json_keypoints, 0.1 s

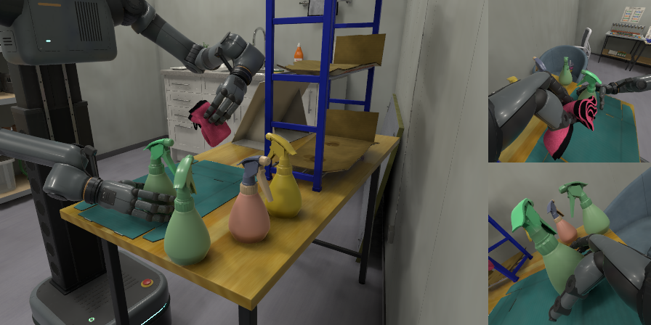R 501 -48 49, 23 91 -35, 97 -24 1, 96, tips 17 -26 116, 29 110 121, 6 111 122, -18 112 118. L 506 143 219, -43 -47 -77, -75 67 0, 6, tips 11 -27 123, 23 -47 124, 6 -50 126, -13 -49 121. Base. Camera 1148 -535 413, -58 75 -34, 79 61 -1
{"right": {"points": [473.3, -157.3, 90.3, 444.7, -34.2, 48.2, 557.2, -62.3, 49.2], "thumb": [16.8, -25.7, 115.9], "index": [29.5, 109.8, 121.2], "middle": [5.6, 111.5, 122.0], "ring": [-18.5, 111.9, 118.3]}, "left": {"points": [557.3, 199.9, 311.8, 496.7, 151.6, 219.3, 515.8, 134.5, 219.3], "thumb": [10.9, -26.6, 122.9], "index": [23.5, -47.0, 123.7], "middle": [5.6, -50.3, 125.7], "ring": [-12.7, -48.6, 121.1]}, "base": [0.0, 0.0, 0.000]}

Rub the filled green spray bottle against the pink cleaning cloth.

{"right": {"points": [467.0, -184.7, 101.5, 438.1, -61.6, 59.5, 550.7, -89.5, 60.5], "thumb": [16.9, -21.4, 116.9], "index": [29.4, 111.7, 120.5], "middle": [5.6, 112.3, 122.1], "ring": [-18.4, 112.2, 118.2]}, "left": {"points": [557.5, 198.5, 311.9, 498.7, 148.8, 219.3, 513.6, 135.4, 219.2], "thumb": [20.7, -63.1, 108.3], "index": [21.5, -27.0, 113.1], "middle": [5.6, -36.9, 118.2], "ring": [-12.4, -47.7, 121.0]}}
